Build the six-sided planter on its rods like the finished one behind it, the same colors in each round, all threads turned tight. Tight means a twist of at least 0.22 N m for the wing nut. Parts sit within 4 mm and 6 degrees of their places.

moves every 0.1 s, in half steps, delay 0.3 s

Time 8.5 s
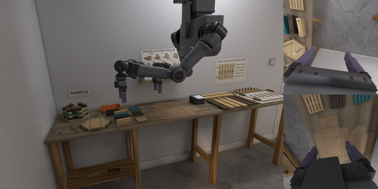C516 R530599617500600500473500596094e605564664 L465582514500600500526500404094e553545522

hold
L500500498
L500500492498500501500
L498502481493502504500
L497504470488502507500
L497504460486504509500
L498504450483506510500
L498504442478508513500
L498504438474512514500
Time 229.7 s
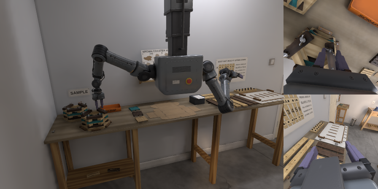C516 R726585660580536549559475423094e659622567 L403625597500600500588500548033e429509543

hold
hold
hold
hold
hold
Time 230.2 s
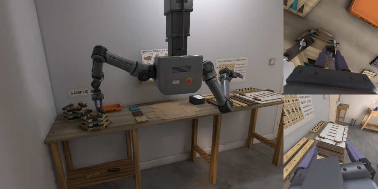C516 R726585661579536549559475423094e659622567 L402626597500600500588500548025e429510544

L500500500500504500500
L500500500500528500500
L500500500500556502500e501496506
L500500500500584502500
L500500500500604500500
L500500500500598500500
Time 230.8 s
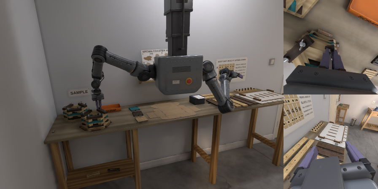C516 R726585661579536549559475423094e659622567 L402626597500600500592500540014e429510544

L500500500500584500500
L500500500498566500500
L500500500498550500500
L500500500500536500500
L500500500500524500500
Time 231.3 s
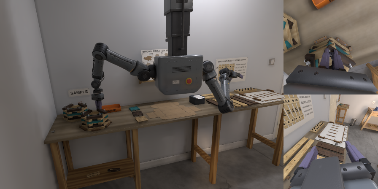C516 R726585661580536549559475423094e659622567 L402626597500600500591500459014e430506548

L500500500500514500500
hold
hold
L500500502500504500520
hold
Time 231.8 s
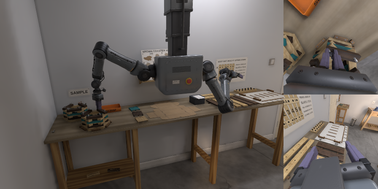C516 R726585661580536549559475423094e659622567 L402626597500600500577500436015e430504550

hold
hold
hold
hold
L500492498
L500476498
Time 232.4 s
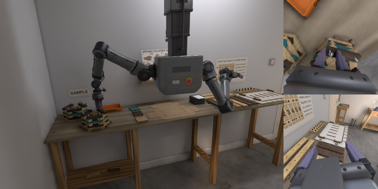C516 R726585661579536549559475423094e659622567 L402626598500600500576500435035e430504550

L483464492502484499500
L458458478505456495500
L433466463510428494500
L413484452515408495500e502526449
L404498446517398498500e497540446
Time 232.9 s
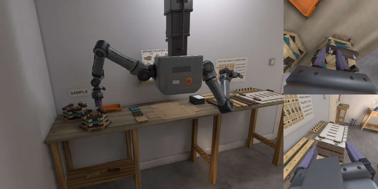C516 R726585661580536549559475423094e659622567 L401621597500600501579500438035e432502548

L400500445518396500500
L398500445518396504500
L396500444515396508500
L395498442514394512500
L393498439511394515500
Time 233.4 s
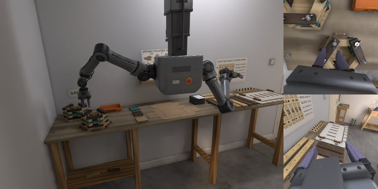C516 R726585661579536549559475423094e659622567 L377617584497599515598500520035e433508536

L394498437508396518500e482544496
L394498436504396519500e474548512
L398504435502396519500
L400514435498398518500
L413534442494410517500
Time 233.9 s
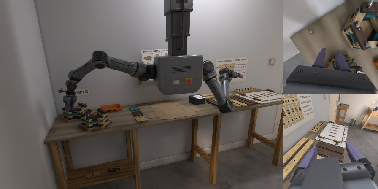C516 R726585661579536549559475423094e659622567 L347617567471595511535500594035e430520530

L438560456493432513500
L458576469494450509500
L478580482495472505500
L491574494497490503500
L497554497498498501500
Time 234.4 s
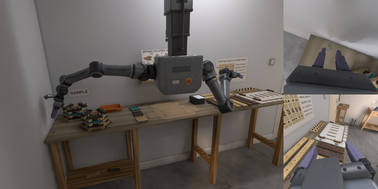C516 R726585661579536549559475423094e659622567 L323624551461590479451499587035e419538548

L500532500
L500514500
hold
L500502500
hold
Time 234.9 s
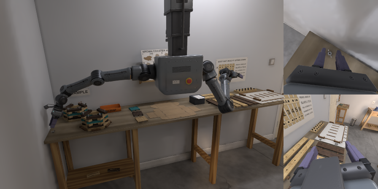C516 R726585661580536549559475423094e659622567 L320641549463588472440500580035e416553561

L500500500
hold
hold
L500516500500502500500
L500532500
L501540502500502500500
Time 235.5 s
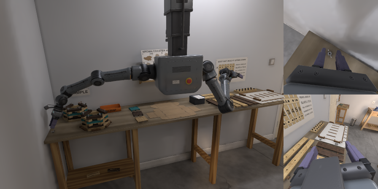C516 R726585661579536549559475423094e659622567 L320641549462588472440500580035e416553561

L500540502
L498528500
L500514500500500500473
hold
hold
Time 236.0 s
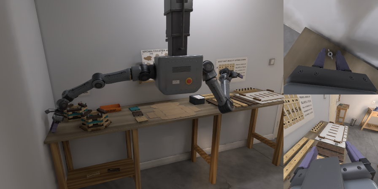C516 R726585661579536549559475423094e659622567 L320650549462588472441500581035e416558564

hold
hold
hold
hold
hold
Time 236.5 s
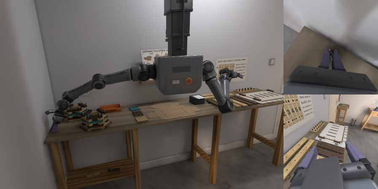C516 R726585661579536549559475423094e659622567 L320651549462588472441500581015e416560565

L500488500
L500470500
L498440500
L500416500
L508398502500496500500
L521390505500490500500
L548400514500476498500e514432460
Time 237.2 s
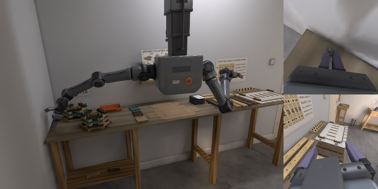C516 R726585661580536549559475423094e659622567 L320644549462588472441500581014e416554561

L577422523500462498500
L601456533500450498500
L615482536500442498500e508468494
L617496536500442498500e504464511
L615502536499444498500e505458522
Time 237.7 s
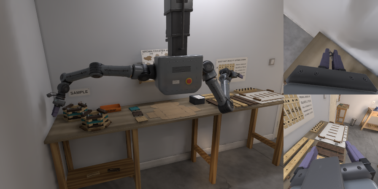C516 R726585661580536549559475423094e659622567 L330617552467588466428499569014e419536549

L616504538499442498500e505456532
L622504540500438498500e508448535
L626506541500438498500e509454531
L626506542500438498500e510458525
L623504544500438498500e513458524
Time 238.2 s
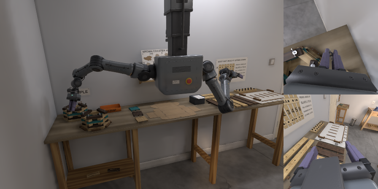C516 R726585661580536549559475423094e659622567 L361614562488588454403499524014e421524552

L624504542500438498500e518454521
L620504541501440496500e519458515
L611502541501444496500e519462507
L594506535500452498500e515472499
L574512526500462498500e507492489
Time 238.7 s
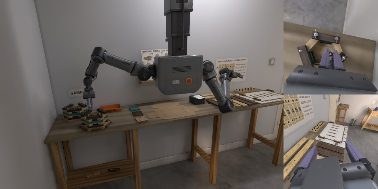C516 R726585661580536549559475423094e659621567 L395615573514588455406498467014e425511558

L546516515500476498500
L521520507500488498500
L507514504
hold
L500502500
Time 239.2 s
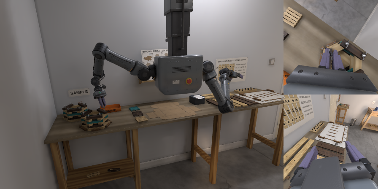C516 R726585661579536549559475423094e659622567 L416616581530588464424499435014e427506557

hold
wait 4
L498502500
L498506500500504500500
L500508500500514500500
L500508500500532500500
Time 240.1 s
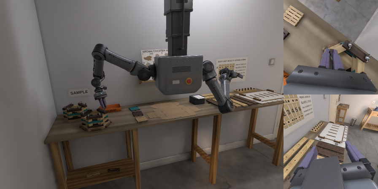C516 R726585661579536549559475423094e659622567 L418619581531588465426500433014e427508557

L498506500500556500500
L496504499500572500500
L496504499500576500500
L498504500500564500500
L500508502500534500500
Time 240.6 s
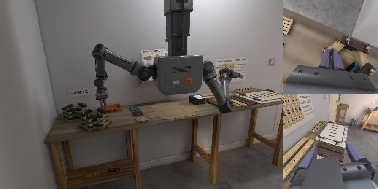C516 R726585661580536549559475423094e659622567 L417620581519588457408500460014e426508561

L500510502
L500510500
L500512500
L500500500500500500500
hold
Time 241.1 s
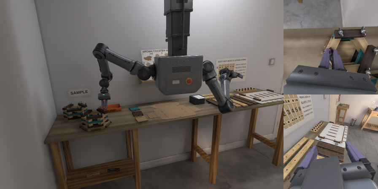C516 R726585661580536549559475423094e659622567 L417622581502588453400500497014e426506565

hold
hold
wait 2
L498500500500532500500
L496500499500566500500
L496500501500580500500
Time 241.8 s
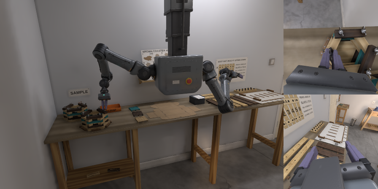C516 R726585661580536549559475423094e659622567 L417623581501588453400500497014e426507565

L496500501500578500500
L498500501500554498500
L498500500500528500519
L500500500500512500500
hold
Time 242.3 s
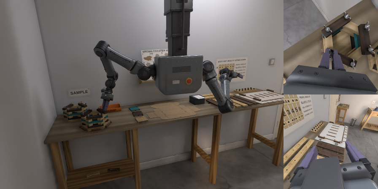C516 R726585661580536549559475423094e659622567 L416623581476588459414500550014e429502566

hold
hold
hold
hold
L500500500505500497500
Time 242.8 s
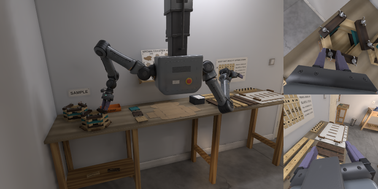C516 R726585661579536549559475423094e659622567 L416623581471588463421500561033e429501566

L500500500510500492500
L500500500518500486500
L501500502526500479500
L501498502530500476500
L501498502533500475500
L501498502530500478500
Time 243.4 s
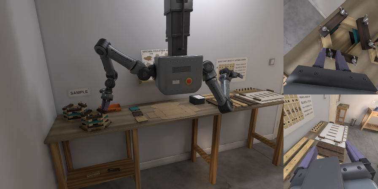C516 R726585661579536549559475423094e659622567 L416623582477592470421500561033e432498559

L501498502523500483500
L501498502515500489500
L502498500508500494500
hold
hold
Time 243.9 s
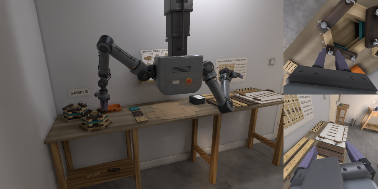C516 R726585661579536549559475423094e658622567 L417622582497600496421500561033e440495542

L500500500502500500500
hold
hold
hold
L510500511498494500500
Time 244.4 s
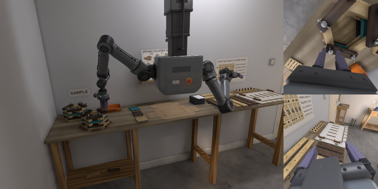C516 R726585661579536549559475423094e659622567 L417622582500600500421500561033e441495539

L524502520498490500500
L537502517500488500500
L545500502500488500500
L537500484500488500500
L527502465500488498500
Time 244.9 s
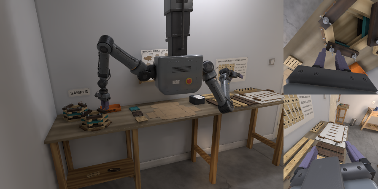C516 R726585661580536549559475423094e659622567 L419622584500600500419500559033e441495540

L504502448500488498500
L479500442500488500500
L459500455498486500500
L454500485500486500500
L459500515500488500500
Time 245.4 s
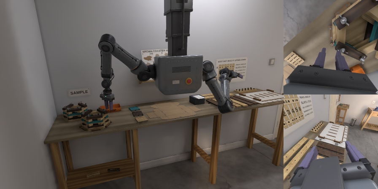C516 R726585661580536549559475423094e659622567 L427622579500600501413500549033e445493536

L471500534500488500500
L493500554500488502500
L516500563500488502500
L534500554500488500500
L543502527500488500500
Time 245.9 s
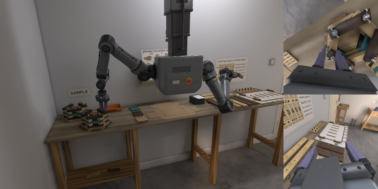C516 R726585661580536549559475423094e659622567 L418623576501600500408500539033e443495536

L542502496500488500500
L536502472500488498500
L518502449500488498500
L496500437500486500500
L476500447498486500500
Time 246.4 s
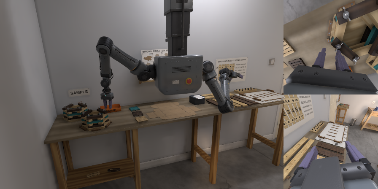C516 R726585661579536549559475423094e659622567 L425622587499600500403499526034e440497538

L459500474500488500500
L458500502500488500500
L463500526500488500500
L476500550500488500500
L497500565500488500500
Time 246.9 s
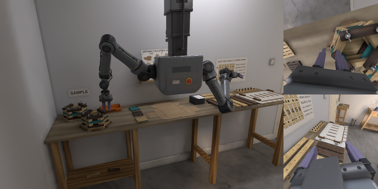C516 R726585661579536549559475423094e659622567 L423623575500600500401500514032e445495533

L519500560500488502500
L534500537500488502500
L543500508500488500500
L541502483500488498500
L531502456500488498500
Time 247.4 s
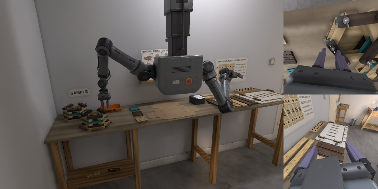C516 R726585661580536549559475423094e659622567 L419623587500600500400500503033e438499538

L514502440500488498500
L491500442500486498500
L470500462500486500500
L459500490498488501500
L456500514498488500500
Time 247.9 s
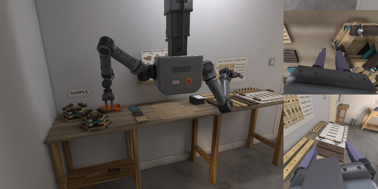C516 R726585661579536549559475423094e659622567 L427623581500600500400500491033e443497534

L464500541500488500500
L477500562500488502500
L501500564501488502500
L524500545500488500500
L539500520500488500500
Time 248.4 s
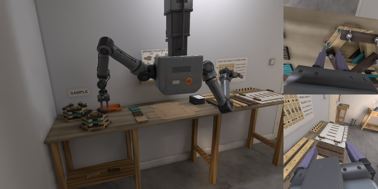C516 R726585660579536549559475423094e659622567 L418623580501600500402500479033e441498535

L544502496500488500500
L542502469500488498500
L530502445500488498500
L508502440500488500500
L484500455500486500500
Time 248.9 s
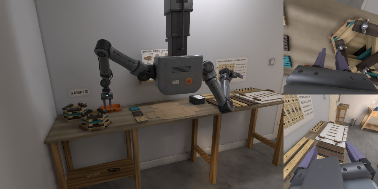C516 R726585661579536549559475423094e659622567 L424623590499600500405499468034e437501538

L463500481500486500500
L455498498500488500500
L467498500
L487500501
hold
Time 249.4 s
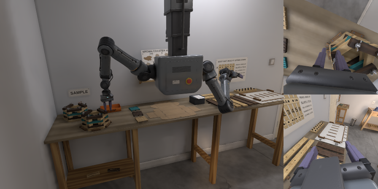C516 R726585661579536549559475423094e659622567 L424624579500600500410500456032e443498532

hold
L500500502500500500500
hold
hold
L494504517500500500500
L487508528
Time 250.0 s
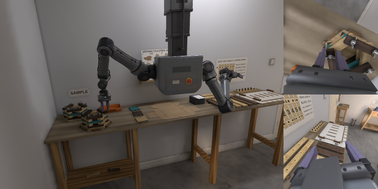C516 R726585661579536549559475423094e659622567 L420623579500600500411500454033e442499532

L489510520
L493508504500500500474
L497506495
hold
hold
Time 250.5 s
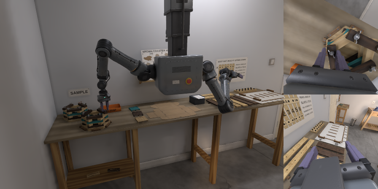C516 R726585661580536549559475423094e659622567 L418625583500600500411500454033e439501535

hold
hold
L500498500500504500500
L500498500500528500500
L500500500500558500500
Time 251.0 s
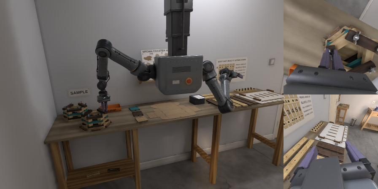C516 R726585661580536549559475423094e659622567 L417626582500600500412500453014e438501535

L500500500500586500500
L500500500500602500500e503482521
L500500500500598500500
L500500500500584500500
L502500500500564500500
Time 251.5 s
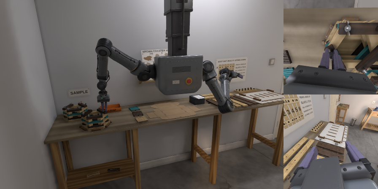C516 R726585661579536549559475423094e659622567 L417626582500600500400500503014e439500536

L502500500500548500500
L502500500500534500500
L500500500499524498500
L500500500499514498500
hold
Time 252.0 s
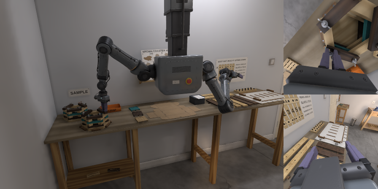C516 R726585661579536549559475423094e659622567 L417626582499600500421499561014e439497540

L502500500500504500500
hold
hold
L501500502500504500520
hold
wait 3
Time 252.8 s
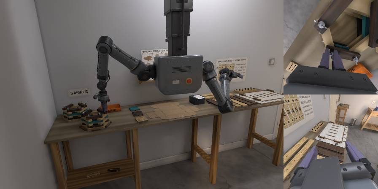C516 R726585661579536549559475423094e659622567 L417626582499600500425500567015e439496541

hold
L499496498
L499486498
L500470500
L501444506
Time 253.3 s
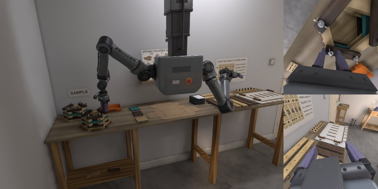C516 R726585661580536549559475423094e659622567 L418626582500600500426500568035e439496541

L502426517500500500526e537482468
L506430545e508516459
L512444571e475540475
L511460575e466534506
L507474563
